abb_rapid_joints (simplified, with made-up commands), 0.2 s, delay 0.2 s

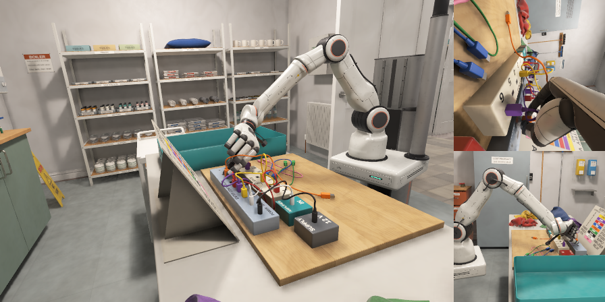R joints 27 28 103 73 65 164, 756 -117 81, 77 -4 -63, 23 95 23, 0, tips 22 52 174, 23 83 177, 9 62 98, -14 57 87, -29 57 78. Torso joints 390. Base. Camera 1194 536 388, -53 -80 -29, -82 57 -6
MoveAbsJ [26.7,28.0,103.0,72.7,64.9,163.9], v10, fine, tool0;
g_MoveTo 0.0;
Set_thumb [22.1,51.9,174.0];
Set_index [22.5,83.1,176.9];
Set_middle [8.9,61.8,97.9];
Set_ring [-13.6,56.9,87.1];
Set_little [-29.5,56.5,78.5];
Set_torso [390.1];
Set_base [0.0,0.0,0.0];

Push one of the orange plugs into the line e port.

MoveAbsJ [25.0,25.8,103.4,71.2,59.3,166.6], v50, fine, tool0;
g_MoveTo 8.7;
Set_thumb [21.2,44.1,176.0];
Set_index [22.4,85.0,178.5];
Set_middle [9.0,62.0,99.1];
Set_ring [-14.1,58.0,88.5];
Set_little [-29.8,56.7,79.8];
Set_base [-0.1,-0.1,0.0];
